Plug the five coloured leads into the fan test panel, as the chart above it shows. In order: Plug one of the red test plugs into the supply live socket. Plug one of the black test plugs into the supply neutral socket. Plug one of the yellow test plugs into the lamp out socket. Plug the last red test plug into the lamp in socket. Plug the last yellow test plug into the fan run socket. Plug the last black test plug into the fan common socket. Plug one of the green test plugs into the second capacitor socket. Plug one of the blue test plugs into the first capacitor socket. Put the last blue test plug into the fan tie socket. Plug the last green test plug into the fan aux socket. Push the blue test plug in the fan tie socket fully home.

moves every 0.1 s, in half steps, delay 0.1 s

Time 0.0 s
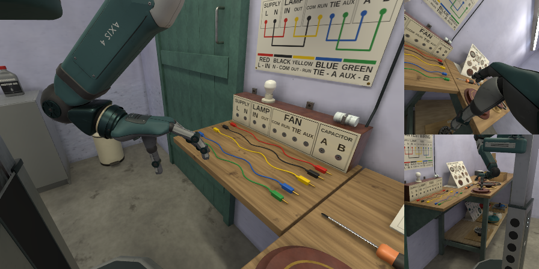C527 R488560336547588497587453486096t515488623i521606624m504606625e500464331

hold
B495500494
B482500479
B466501461
B456502449
R494498497 B455502448
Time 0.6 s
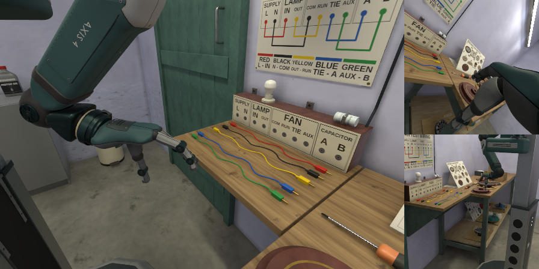C527 R480560326547588493586453479096t515488623i521606624m504606625e493464322

B464501459
B479501476
B499500486
B518500480
B535499463
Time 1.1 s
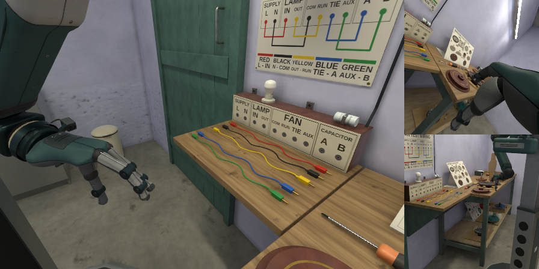C527 R467560312546588488582452469096t515488623i521606624m504606625e477464305

B547498447
B552497440
R502500498 B551498441
B543498451
B529499467
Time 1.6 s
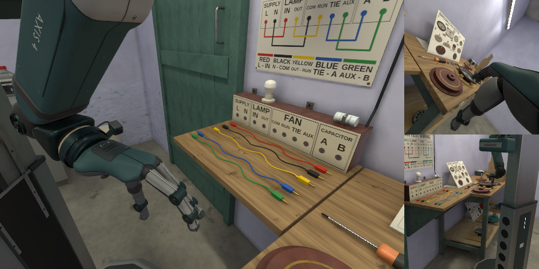C527 R488560301543588479575453454096t515488623i521606624m504606625e494464293

B513500486
R494498503
hold
hold
hold
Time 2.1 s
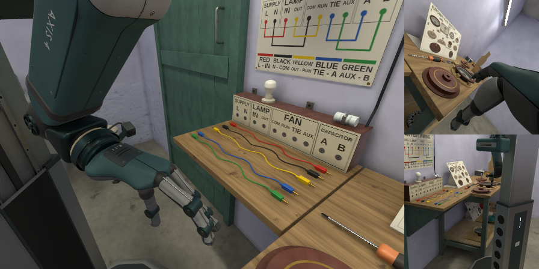C527 R491560298542588477573453451096t515488623i521606624m504606625e500464288

hold
hold
hold
Ri499500500m500491500
Ri497500500m500470494
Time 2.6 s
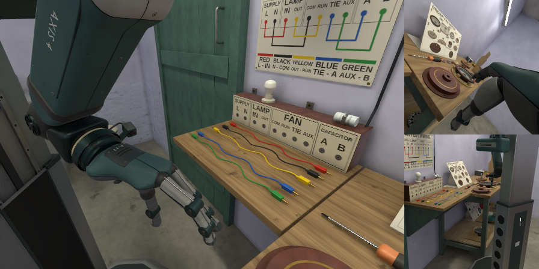C527 R491560298542588478573453451096t515488623i521606624m504606625e500464288

Ri495500500m501447474
Ri495500500m502449453
Rm502469457
Rm501490475
Rm501499492
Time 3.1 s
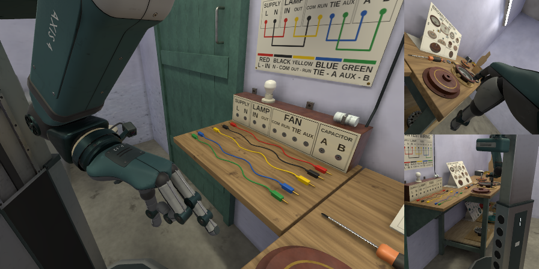C527 R491560298542588478573453451072t515488623i515605624m506544579e500464288

Rm500500497
hold
hold
R499508514503496506500t500503501i500494501
R499514530505490510500t500512502i500483502
R504510552505480512500t500511501i500484501
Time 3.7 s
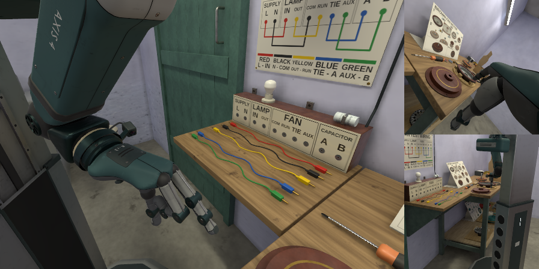C527 R491561300540589480576455452069t515489623i515601625m506544574e500464289

R512504569503472510500t500513500i500487500
R521494579501466506500t500509500i500489500
R527486582500462502500t500511500i500487500
R533478581500462496500t500513500i500489500
R537476583499462494500i500495500
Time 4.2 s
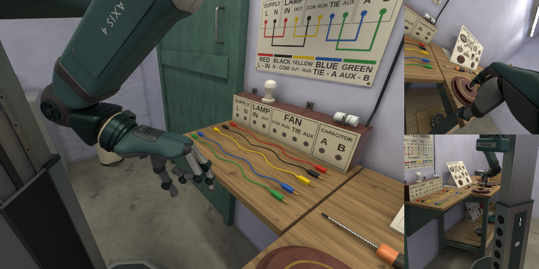C527 R496561319539592492588460475038t515508625i515578625m506544574e509462308

R540472587499462492500t500509500i500498500
R542470591499462492500i500491499m500500499
R540474595499462494500t500502500i500499500m500499500
R536478597500464496500t500506499i500493499
R535480601500466498500t500501500i500504501m500500501
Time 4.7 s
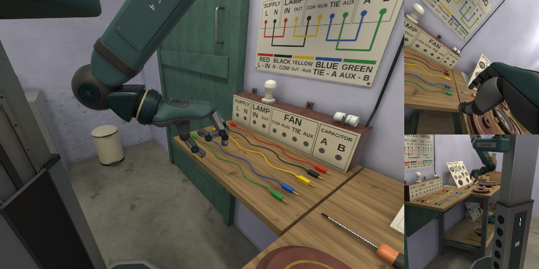C527 R506554343545589505589455507024t515518625i515571625m506543574e514452337

R535482601500466500500i500503500
R535484603498468502500
R533484602498472502500
R533484600500474500500
R528484592500478500500
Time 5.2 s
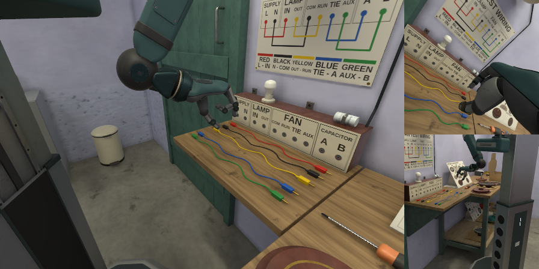C527 R516549369541590516584456532024t515519625i515574625m506543574e508436360

R522488572500484500500
R514492549500490502500
R508496525500494500500
R501498508500498500500
hold
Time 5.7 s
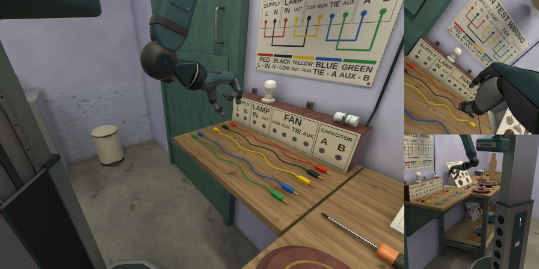C527 R520547383539590520580456541025t515519625i515574625m506544575e503428370

hold
hold
R500510500e500510500
R500524500e500524500
R500540500e500540500
R500550500e502552500
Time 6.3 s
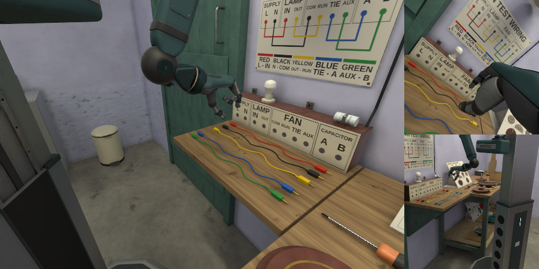C527 R520551383539590520580456541025t515519625i515574625m506544575e503431370

R500552500e502552500
R500548500e500548500
R500544500e500546500
R500538500e500538500
R500528500e498528498
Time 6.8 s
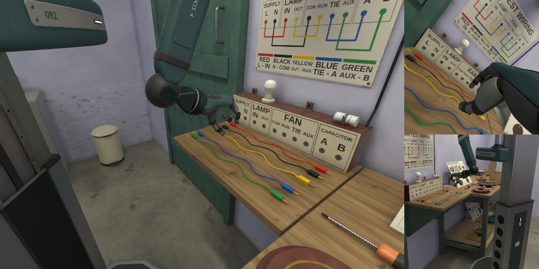C527 R520564383539590520580456541025t515519625i515574625m506544575e503444370

R500514498
hold
R500500500
hold
hold
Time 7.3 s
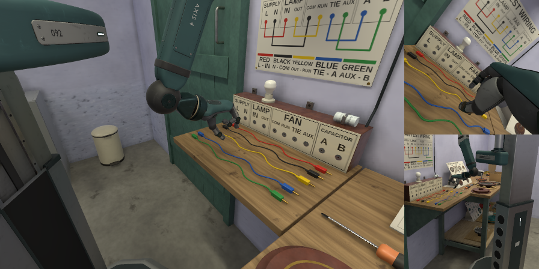C527 R520566383539590520580456541025t515519625i515574625m506544575e503447370

R506504518502498504500t500504500i500496500
R509506537505496510500
R515510563505496516500i500496500
R519512583508496521500t500508498i500494499m500500499
R522514594508496523500t500501500i500501500m500500499
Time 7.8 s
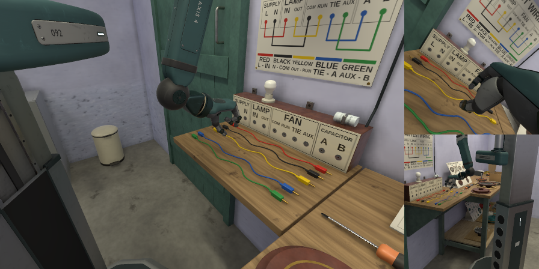C527 R522568393531592524582461542019t515523625i516570625m506544574e501445373

R523514598506496524500t500508499i500494499m500500499
R523516600506498524500t500497501i500501501m500500501
R523516598504500524500m500500501
R523514598504500524500
R523514600504502522500t500498500
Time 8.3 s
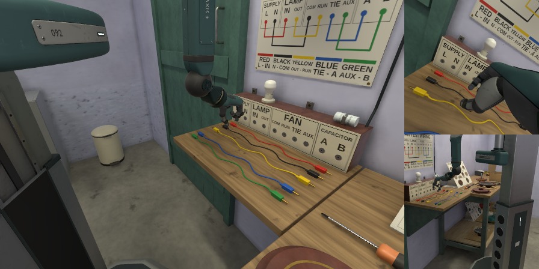C527 R528573419510595530588478542016t515525625i516569626m506543574e494442382

R523516600502502522500
R523516598502504522500
R522516592502506522500
R519518583500506520500
R513522557499504514500
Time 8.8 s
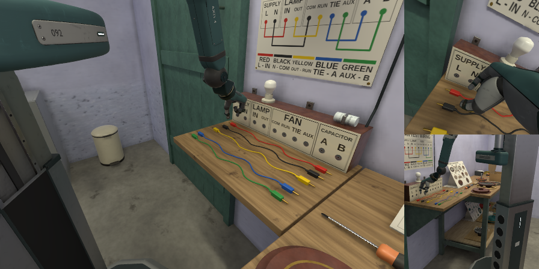C527 R533578445492595532592496538018t515524624i516569626m506543574e489448390

R506526528501502506500
R503518508502502502500
hold
hold
hold
R502514498
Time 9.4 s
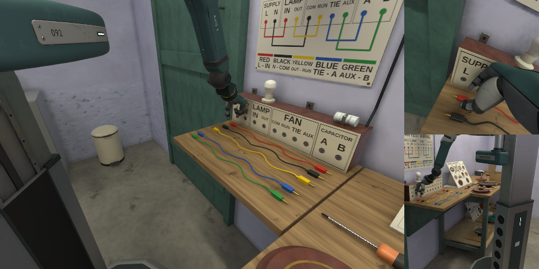C527 R534582451488594532593500536018t515524624i516569626m506543574e488455392

R504530498
R504536498
R502534498500500500500
R502530498
R502526498
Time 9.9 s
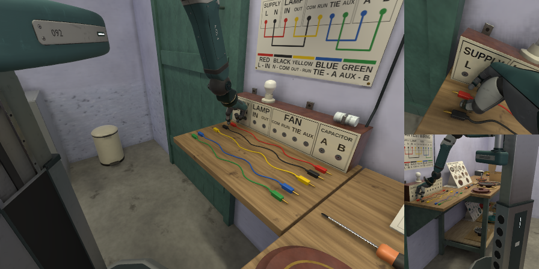C527 R535588450488594532593500536018t515524624i516569626m506543574e488461392

R500516498
hold
hold
Rt499505500i499494500
hold
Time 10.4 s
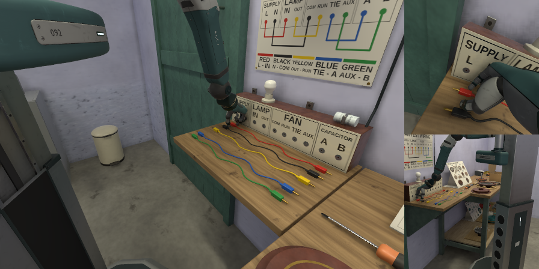C527 R535591450488594532593500536018t516524624i516569626m506543574e489464392

Rt500505500i500494500
Rt500505500i501492500
Rt500505500
Ri501492499
Rt500505500i501490499
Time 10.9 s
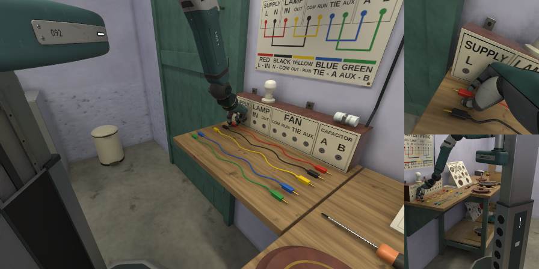C527 R536591451488594532593499536007t516531625i516562627m506543574e489464392

Rt500505500
Rt499501500i500497499
Rt500507498i501492497m500500498
Rt500513495i502486494m500500497
Rt501517494i503483493m500500497
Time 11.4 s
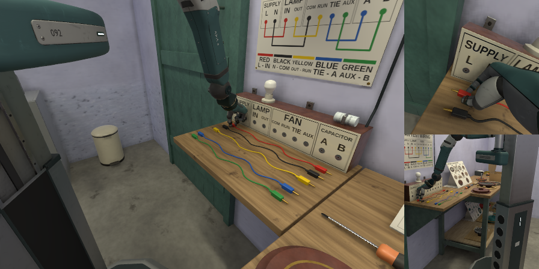C527 R535591450488594532593500536002t516533625i516557626m506544574e489464392

Rm500500497
Rt501517494i503483493m500500497
R500502500m500500497
R496488496m500500497
R492470495500502502500
R492460495503510510500t500512497i502488496m500500497
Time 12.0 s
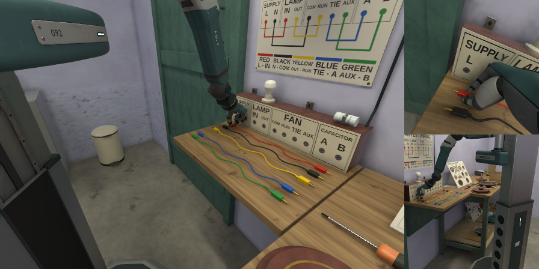C527 R535590450488594532593500536001t516534624i516556625m506544568e488463392

R492464495506520518500t500508498i501492498m500500497
R494474497508524521500m500500497
R494482497506526524500m500500497
R494486497506528524500m500501498
R494488497506528524500
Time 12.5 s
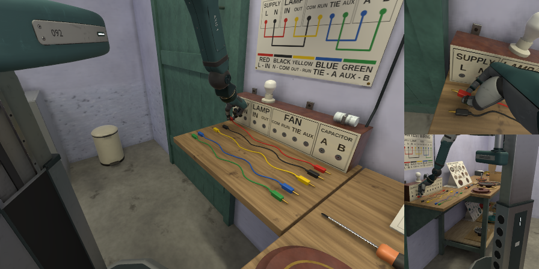C527 R532582449480590539597513520002t516533624i516557626m506544564e488454392

R494488499506528522500
R496488498506528522500
R496490498506530522500
R494492497504530522500
R494492497504530520500
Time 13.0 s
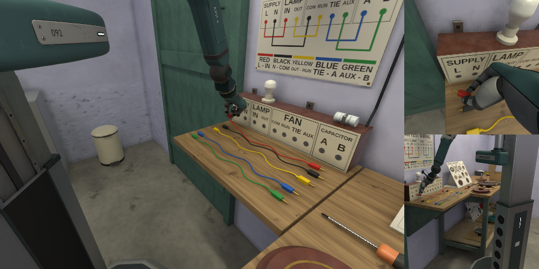C527 R531579449474583550595532495003t516533624i516557626m506545563e487450392

R494492499504530520500
R492494499504530520500
R492496499502530520500
R492498497502532520500
R492500499502532518500
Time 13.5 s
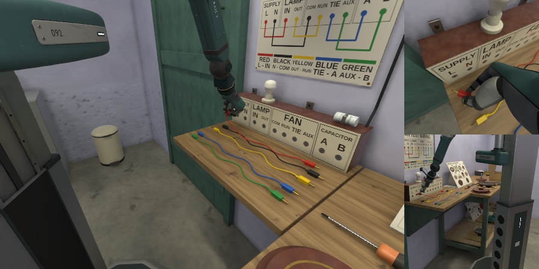C527 R529577449475576560582549472003t515533624i516557626m506545563e486448392

R490502499502532518500
R490504499500532518500
R490504499500532518500
R490506499499532516500
R492510499499532516500
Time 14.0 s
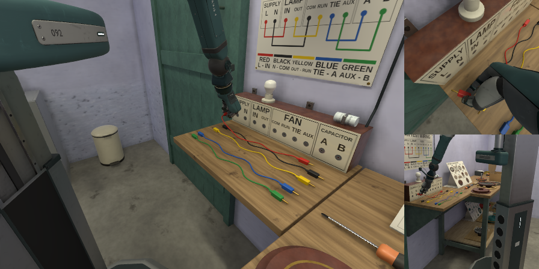C527 R526578449482572567561562451003t515533624i516557626m506545563e485447393

R496512502499532516500
R503514508497532514500
R511518511497528512500
R517518515499522508500
R519516512499514506500
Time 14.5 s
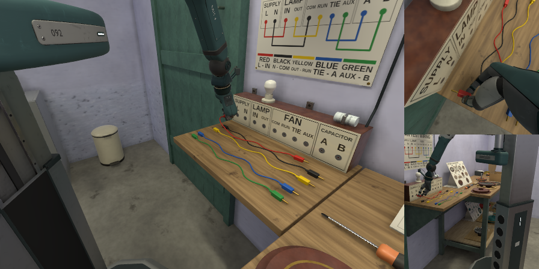C527 R527581451492571570536568436003t515533624i516557626m506545563e485452395

R513510507500508502500t501508498
hold
hold
hold
R506498501498502502500
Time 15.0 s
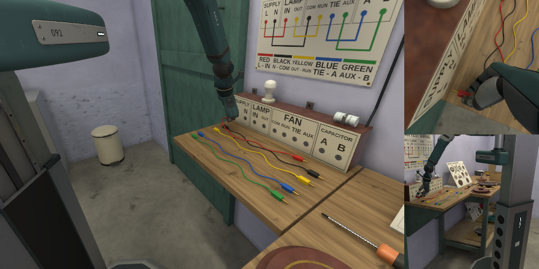C527 R530583452496571571529568433003t516533624i516556626m506545563e485456395

R510498503498506504500
R510500505498508504500
R508500503498506504500
R510498505
R511500507
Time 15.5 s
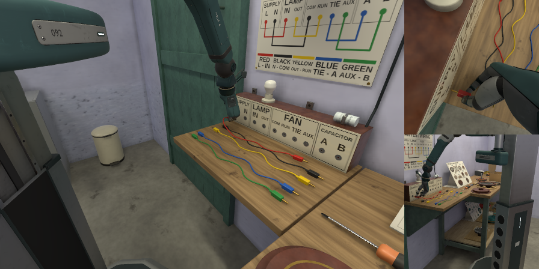C527 R532583453497572570524568431003t516533624i516556626m506545563e485458395

R511500507500500500500
R508500505
hold
hold
hold
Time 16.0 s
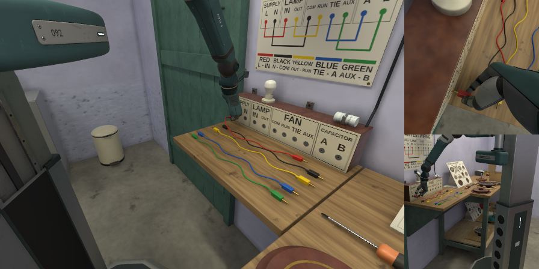C527 R534583455497572569524568430003t515533624i516556626m506545563e486460395

R506498505t502513496i502487495
R511498509t503517494i503483493
R513498509t503519494i503481492
R513502507t505522492i504478490
R511498511t505525490i505475488
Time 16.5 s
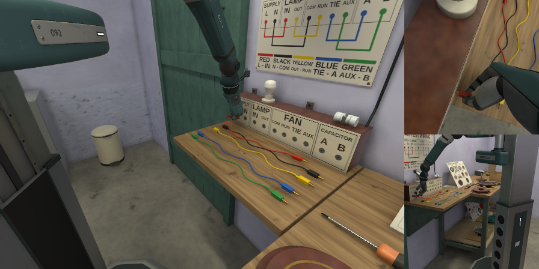C527 R536583456497572569524568430001t514534624i516555626m506545563e486461395

R509492513t507528488i506472485
R511494511t507530486i506469483
R515500509t508532484i508465479
R515496511
R511492515t509531485
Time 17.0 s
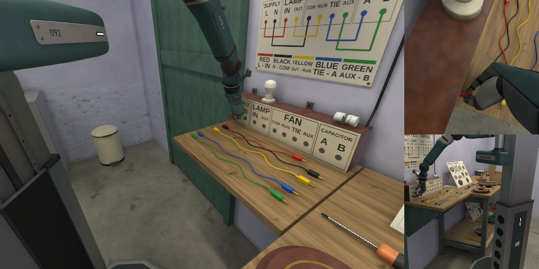C527 R537583457497573569524567430000t512536623i516557626m506545563e486463395

R510496517i508465480
R511502515
R511500511
R508498505
hold
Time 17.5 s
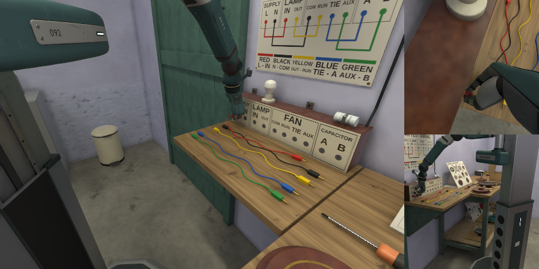C527 R537583458497573569524567430000t513537623i516558626m506545563e486465395

hold
R504500504t508523490i506471486
R502502502t503508498i502490497
R502502502t500499500i500501500
R502498500t500497500i500503500
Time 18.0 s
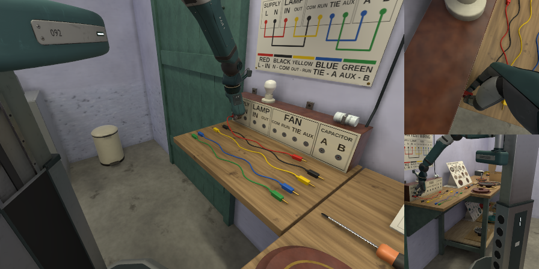C527 R537583457497572569524568430001t513536623i516558626m506545563e486464395

R501486488t500496500i499505500
R500476476500496498500t502492500i499508499m500498503
R498472472501484494500t502494501i499506499m500498505
R496478476503474490500t502497501i500503499m500499508
R495488486503468488500
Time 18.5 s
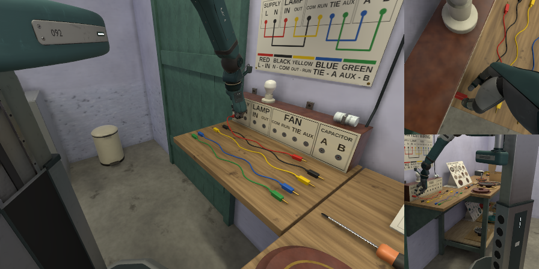C527 R537579453494572569531567433012t514528624i515566625m507543567e487457393

R493494493501464486500i500499500m500500504
R494496495501464486500t501500500m500500502
R494496495501466486500m500500502
R494496495499466486500
R494496495499466484500m500501502
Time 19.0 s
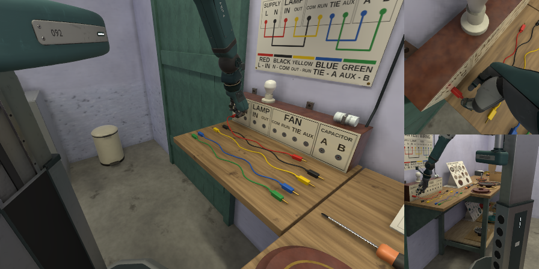C527 R535577451482573566559562448011t515528624i515566625m507543573e488451392

R494496495499466484500
R494496495499466484500
R494496497498466482500
R494498497498468482500
R492500495496468482500
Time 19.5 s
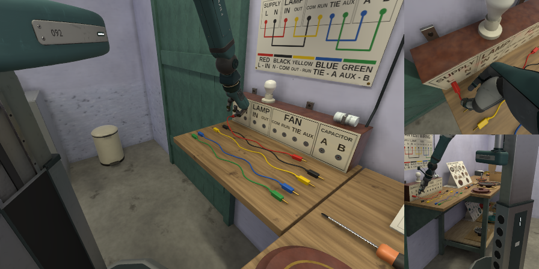C527 R533576450474577558581550470012t515528624i515566625m507544574e488449391

R492498497496468482500
R492498497496468482500
R492500497496468480500
R492500497494468480500
R492500497494468480500
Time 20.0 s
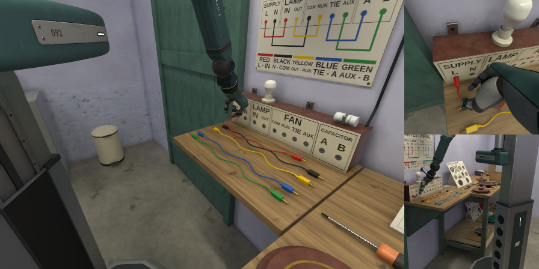C527 R531576448472584547594535494012t515528624i515566625m507544574e488447391

R490500497494468480500
R490502497494470480500
R490502497494470480500
R490502497494470478500
R490500499494470478500
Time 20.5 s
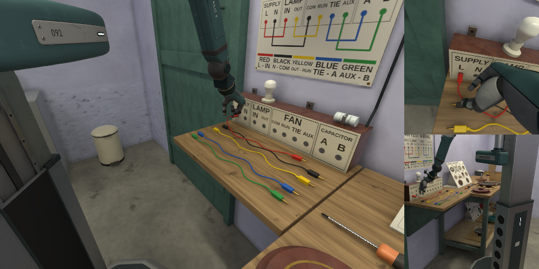C527 R529577446476591534596517521012t515528624i515566625m507544574e487447391

R490502497492470479500
R490506497492472479500
R490510497494474480500
R492516499495482486500
R496520500497490492500
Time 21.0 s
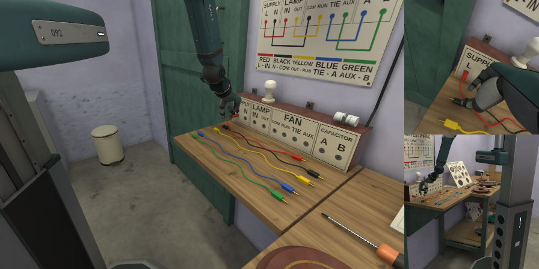C527 R527579445487596524590502544012t515528624i515566625m507544574e486447392

R498514500
R498506498500498498500
hold
hold
R487502511500496500500
